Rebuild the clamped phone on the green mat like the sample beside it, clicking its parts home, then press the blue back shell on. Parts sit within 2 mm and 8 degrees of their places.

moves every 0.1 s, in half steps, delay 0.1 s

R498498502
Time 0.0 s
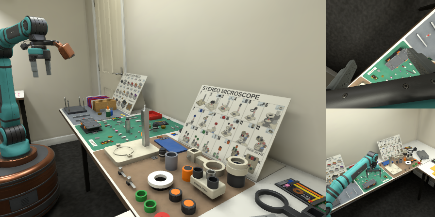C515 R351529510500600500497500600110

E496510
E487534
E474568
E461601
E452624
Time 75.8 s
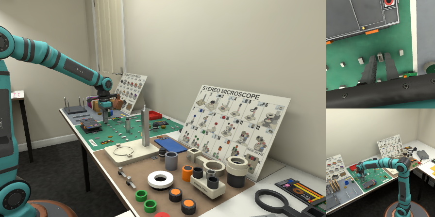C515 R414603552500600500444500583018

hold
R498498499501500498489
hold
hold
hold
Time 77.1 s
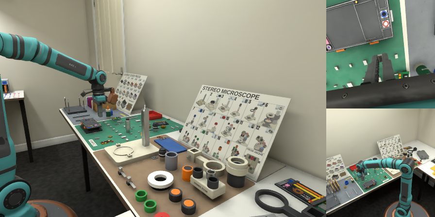C515 R404593548501600500445500583009

R394496460
R419500470
R439500476
R456500483
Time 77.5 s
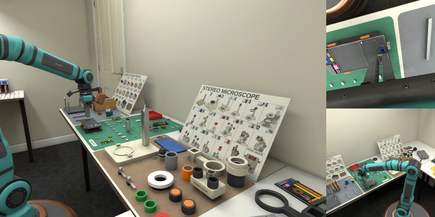C515 R389592543501600500444500583009

R468498486
R477498492
R484498494
R491498496
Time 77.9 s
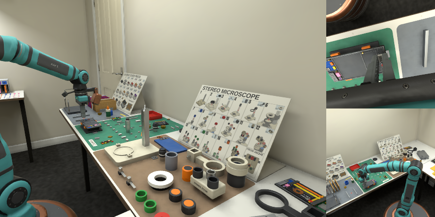C515 R384592541501600500444500583009

hold
hold
hold
R499508497
R499518497
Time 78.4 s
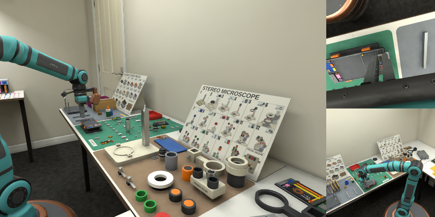C515 R383592541500600500444500583009

R499524497
R498524499
R498518499
R498512499
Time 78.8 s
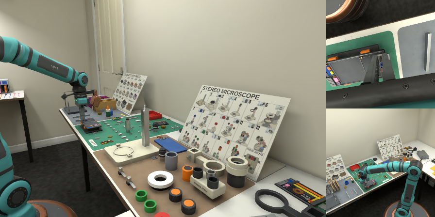C515 R383596541500600500444500583009

hold
R500502500500500500504
hold
hold
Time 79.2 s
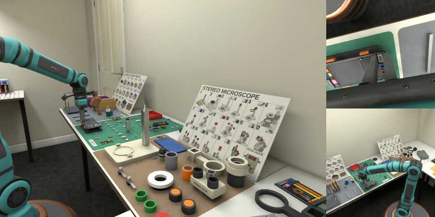C515 R383597541500600500444500583013

hold
R499498497
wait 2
R501482498
R509466501500504500500
R544464510499520502500
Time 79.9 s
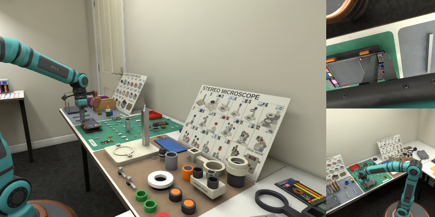C515 R383596541500600500444500583013

R584472518499538502511
R627488528499556502500
R652496535499568502510
R666502536499576502500
